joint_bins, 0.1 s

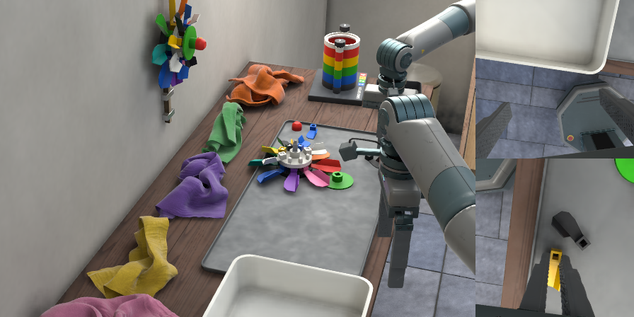R joints 97 89 -109 127 -98 80 -36, 387 -489 27, 0 0 -100, 97 -26 0, 15. L joints 100 49 -80 121 -75 101 -105, 492 231 227, 0 0 -100, 0 -100 0, 128. Torso joints 622. Camera 720 1313 1048, 2 -86 -51, -100 -3 0

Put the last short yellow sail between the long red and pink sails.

129 128 129 128 129 129 128 0 128 128 128 128 128 128 128 255 128
